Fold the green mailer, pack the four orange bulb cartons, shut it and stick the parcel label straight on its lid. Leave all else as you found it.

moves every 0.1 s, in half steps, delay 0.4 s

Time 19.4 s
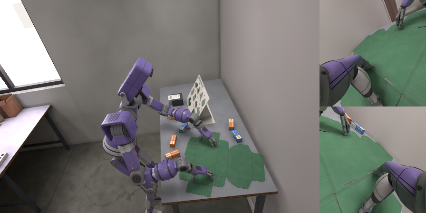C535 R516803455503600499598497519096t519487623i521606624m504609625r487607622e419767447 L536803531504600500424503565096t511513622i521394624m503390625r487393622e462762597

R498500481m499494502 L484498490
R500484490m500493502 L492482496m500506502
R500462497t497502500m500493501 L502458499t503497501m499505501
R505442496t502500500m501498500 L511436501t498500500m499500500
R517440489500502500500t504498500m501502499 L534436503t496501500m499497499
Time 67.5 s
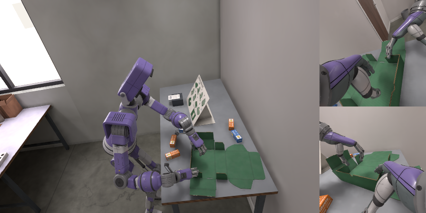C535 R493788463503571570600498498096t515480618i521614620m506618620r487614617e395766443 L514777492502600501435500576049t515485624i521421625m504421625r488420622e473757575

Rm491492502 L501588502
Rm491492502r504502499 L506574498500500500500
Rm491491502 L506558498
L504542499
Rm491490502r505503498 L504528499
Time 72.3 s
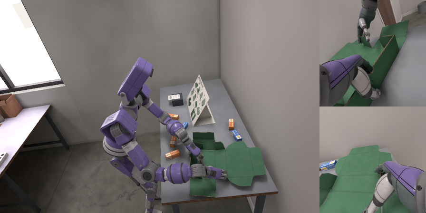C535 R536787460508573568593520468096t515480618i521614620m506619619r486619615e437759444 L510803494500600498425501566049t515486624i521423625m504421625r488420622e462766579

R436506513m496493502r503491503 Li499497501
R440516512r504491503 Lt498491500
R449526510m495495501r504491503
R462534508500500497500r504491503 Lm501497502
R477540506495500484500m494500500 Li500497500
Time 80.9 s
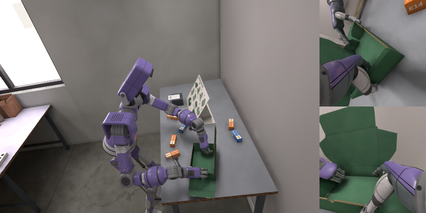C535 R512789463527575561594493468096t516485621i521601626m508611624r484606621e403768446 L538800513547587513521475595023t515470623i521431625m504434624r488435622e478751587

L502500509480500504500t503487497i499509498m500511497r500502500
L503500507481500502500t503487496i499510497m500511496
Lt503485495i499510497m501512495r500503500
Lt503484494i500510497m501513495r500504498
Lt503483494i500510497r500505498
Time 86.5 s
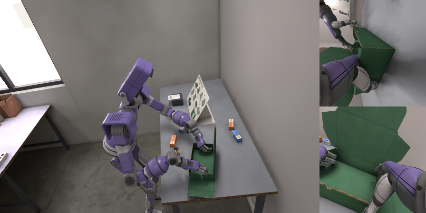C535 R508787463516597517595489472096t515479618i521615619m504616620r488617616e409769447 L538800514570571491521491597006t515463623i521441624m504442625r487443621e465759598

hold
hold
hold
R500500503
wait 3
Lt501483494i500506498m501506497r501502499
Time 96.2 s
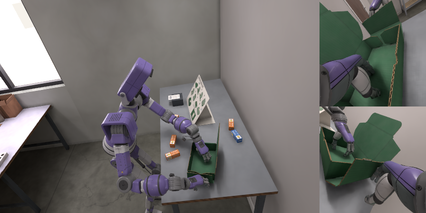C535 R512790435531595509586468540049t515515625i522578626m504579625r488579622e405757429 L525802497507600502453501588050t515485625i521419626m504421625r487421621e469761577

R514492520495480468500 Lt501489499i500506500m500502500
R513494526496482467500i500503500 Lt501483498i500510500m500504500
R514496530499482467500
R517500533502486467500i500503500 Lt502486498
R516502536505490465500 Lt502495500m500499500
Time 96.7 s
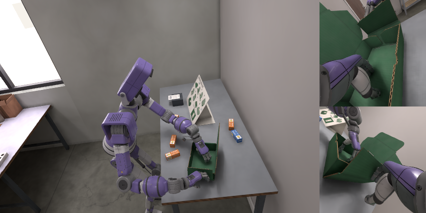C535 R515786439552584511566451557049t515515625i521577625m504579625r488579622e404760433 L525802497507600503453500588051t515485624i521417625m504422625r487421621e469761577

R516504539509492467500i501503501 Lt501502500i500506500
R515508537509492472500 Lt501504501i500505500m500498500
R516508539502492477500 Lt501506501i500504500m500498500
R514508540496492483500 Lt501506501
R514508540484492490500 Lt501507501i500503500
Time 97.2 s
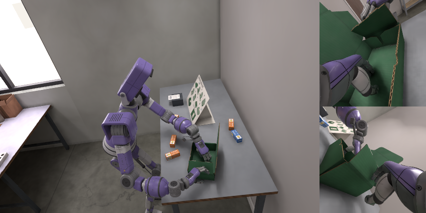C535 R519785448574565520542433562049t515515625i521579625m504579625r488579622e407768445 L525802496507600502453502588038t514475623i521420625m504424625r487421621e469761577

R514512533472490497500 Li500502500
R512514524466490502500 Lt501507501
R510516515463490505500i500499500 Lt501508501m500499500
R509518511461492506500i500498500
R508518509459494510500
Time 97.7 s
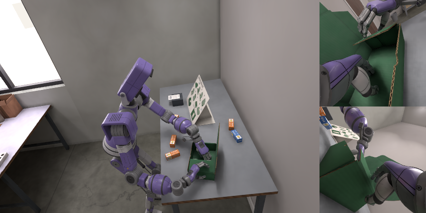C535 R523786458580556522527434570051t515515625i521581626m504579625r488579622e411771451 L526802496507600502453502588040t514476623i521420625m504422625r487421621e469761577

R505518509463496512500i501498500
R503518507465498511500t501501500
R504514505475500507500
R503508503487500503500i501498499
hold
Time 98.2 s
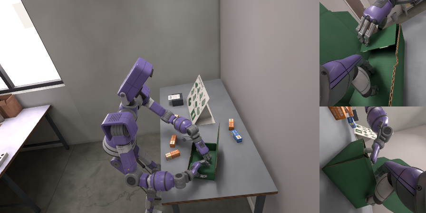C535 R524790460575566506526463589051t515514625i521580626m504579625r488579622e412767445 L526803496508600501453502588040t514476623i521421625m504421625r487421621e469761577

Rt501502499
R502502499i500499500
R502504499498498504500t500501500i500500501m500496500r500496500
R500506500489498512500m500495500r500495500
R497510500481496518500t500500501m500495500r500495500
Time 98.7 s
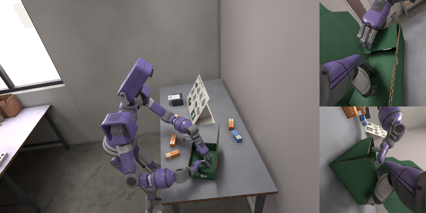C535 R524792460573568498526474593050t515514624i522579625m504579625r488579622e412766443 L526803496507600501453502588040t514476623i521421625m504421625r487421621e469761577

R497512500478496520500m500495500r500495500
R497514497479496522500t500499500m500495500r500495500
R502514496481498524500m500495500r500495500
R503516495479500525500t500503500m500499500r500498500
R503518495477500526500t501509499i500496499m500499499
R503516495477502526500
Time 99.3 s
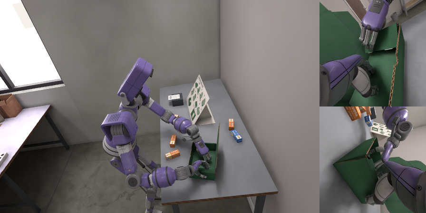C535 R523794460564576491526490596047t515515625i521580626m504572625r488573622e416763439 L526803496508600501453502588040t514476623i521420625m504421625r487421621e469761577

R503514495482502522500
R503512497484502521500
R502514496485502520500
R503512497487502519500
R502508496493502511500
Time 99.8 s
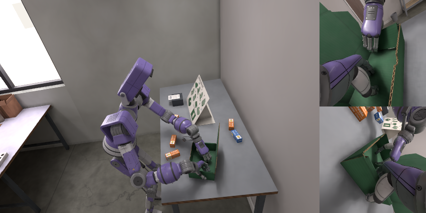C535 R523798458547585476526513596037t516522624i521576625m504570625r488570622e426760438 L526803496508600501453502588040t514476623i521420625m504421625r487421621e469761577

R499506496503502503500
R498504494512500498500
R499502493517500496500
R499502493522500495500
R498500491521500494500t500503500i500497500m501496500r500498500
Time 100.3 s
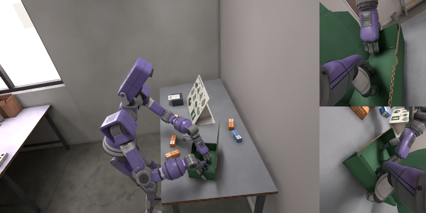C535 R523800457535588467525525593035t516523624i521576625m503570624r488570622e431759439 L526803496508600501453502588040t514476623i521420625m504421625r487421621e469761577

R499500493516500495500
Rt500504499i500496500m500494499r500498500
Rt500504499i499495500m500493499r500497500
R502500499500500500500t500505499i499494500m500493499 L502500499500500500500
Rt500505499i500494499m501492498
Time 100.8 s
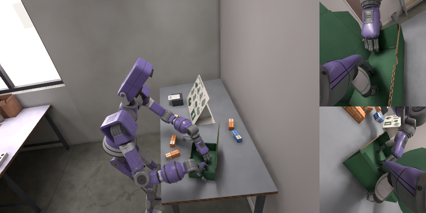C535 R522800457539590481526510596035t516524624i521576625m504572625r488569622e428759437 L526803496507600501453502588040t514476623i521420625m504421625r487421621e469761577

R502500499t500506499i500493499m501492498r500497499 Li500501500
Rt500508499m500494499 Lt500503501
Rt500509498i500495499m500494499r500498499
Rt500511497i500494499m500493498 L500504503t500504500
R500500497504500499500t500512497i500493499m500492498r500499500 L497512505501500502500t500504500
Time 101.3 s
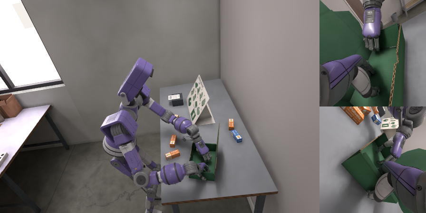C535 R522800457539591483526508596025t516529623i521570625m504567625r488566622e428759437 L526802496507600501453503588045t515482624i521422625m504421625r487421621e469761577

R499498496510500497500t501513496i500492498m500491497 L493524511504500502500
R501496494510502497500t501514496i499492498 L492528512505500503500t500505501
R500498497t501515496i499491498m500490497r500499500
Rt501515495r500498500 Lt500508501
Rt501516495i500490498m501489497 Lt500509502i500501501
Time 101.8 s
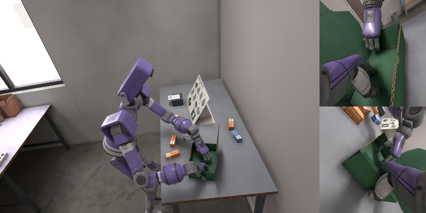C535 R522800457539591484525505597020t516531623i521568625m504566626r488563621e427759437 L526802496507600501453502588046t515482624i521422625m504421625r487421621e469761577

R502498499t501518493i500490497m501488496r500498499 Lt500510502
R503498500497500500500t502520493i500490497r500497499 Lt501511501
R504500505485500504500t502521492i499489497m500488495 Lt501512501
R503502510472500507500t502522492m500488495 Lt501513501i501501500
R504504512468500508500t502523491i500489497m501488495 Lt501513501
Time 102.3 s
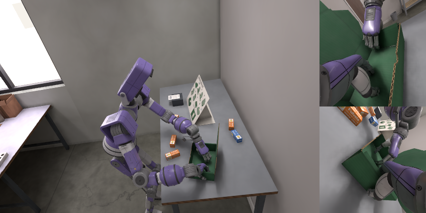C535 R522800456540591487526502596016t516533623i521565625m504564626r488562621e427759437 L525802496507600502453501588044t514480624i521421625m504421625r487421621e469761577

R504506512472500507500t502525490i500489497r500499500 Lt501514500
Rt502526489r500499500 Lt501515500
R502502506498500501500t502528488m500491496r500498500 Lt502516500
R501500502512500498500t502528487m500491496
R500500500517500496500t502529486i500490496m500490496r500498500 L495528509t502510501i501499501
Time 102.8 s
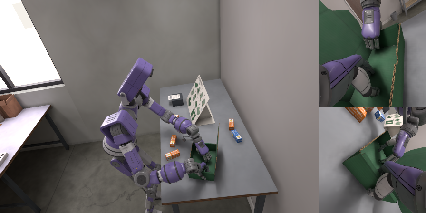C535 R522800456536589471526520594012t517533623i521561624m504560625r488560620e431758438 L525802496507600503453501588045t514481624i521422625m504421625r487421621e469761576

R500498497521500494500t502531485i499487495m500488495r500498500 Lt501506501
R500498497521500494500 Lt501504501i502499501
R500496497522500495500t503531485i499486495m501486494r500497499 Lt501503500
R502496499519500495500 Lt501502500i502498500
R503496500512502496500m501485493r501495498 Lt500501500
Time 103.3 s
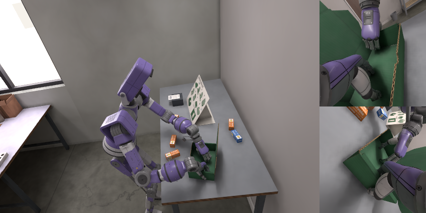C535 R522800456537589475526516595010t516536623i521561624m504560626r488558621e429759437 L525802496507600502453501588054t515491625i521422625m504421625r487421621e469761577

hold
Lt500499500
hold
R503496503500500497500 Lt499498500
R500496503496500485500 Lt499497500i501499501
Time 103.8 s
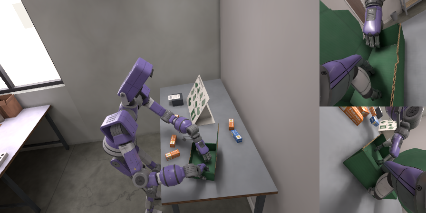C535 R522800456541590487526502597008t515537622i520560624m504560627r488559621e427759437 L525802497507600503453501588054t516490625i521421625m504421625r487421621e469761577

R500496503494500474500 Lt499496500
R497496503492500468500
R498496501491500466500 Lt499495500
R498496501491500466500 Lt499494500
R498498501492500471500 Lt499493500i500499500
R498504501493500482500
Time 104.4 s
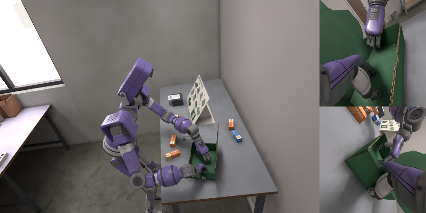C535 R522800456552584484526503597007t516537622i520560624m503559626r488559621e421761437 L525802497507600502453501588053t516489625i521421626m504421625r487421621e469761577

R501512502494500492500 Lt499492499
R501520502495500497500 Lt499492499i501501500
R500528503495500497500i500489496r500496498 Lt499492499
R500534503495500497500 Lt499491500
R500538503495498497500t502528486i500487495m501489495r500498500 Lt499491500i501503501
